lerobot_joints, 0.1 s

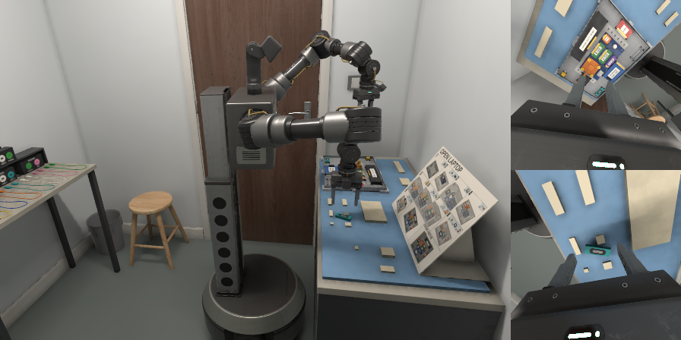R joints 104 32 -115 130 -69 -1 102, 406 -219 878, 0 0 -100, 99 -13 0, 75. L joints 134 14 -121 91 -72 42 93, 537 161 1123, 0 1 -100, -93 -37 -1, 38. Torso joints 690. Base. Camera 191 -1345 1509, -10 91 -40, 99 9 -4
{"right_j1.pos": 104.4, "right_j2.pos": 32.2, "right_j3.pos": -114.6, "right_j4.pos": 130.1, "right_j5.pos": -69.4, "right_j6.pos": -1.1, "right_j7.pos": 102.4, "right_grip.pos": 68, "left_j1.pos": 134.1, "left_j2.pos": 14.5, "left_j3.pos": -121.1, "left_j4.pos": 91.1, "left_j5.pos": -71.8, "left_j6.pos": 41.8, "left_j7.pos": 92.9, "left_grip.pos": 34, "t1.pos": 689.6, "forward.pos": 0.0, "left.pos": 0.0, "turn_left.pos": 0.0}

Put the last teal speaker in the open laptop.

{"right_j1.pos": 103.7, "right_j2.pos": 34.4, "right_j3.pos": -114.6, "right_j4.pos": 130.6, "right_j5.pos": -69.9, "right_j6.pos": -2.0, "right_j7.pos": 116.3, "right_grip.pos": 68, "left_j1.pos": 134.1, "left_j2.pos": 14.5, "left_j3.pos": -121.2, "left_j4.pos": 91.1, "left_j5.pos": -71.8, "left_j6.pos": 41.8, "left_j7.pos": 92.9, "left_grip.pos": 34, "t1.pos": 689.6, "forward.pos": 0.0, "left.pos": 0.0, "turn_left.pos": 0.0}
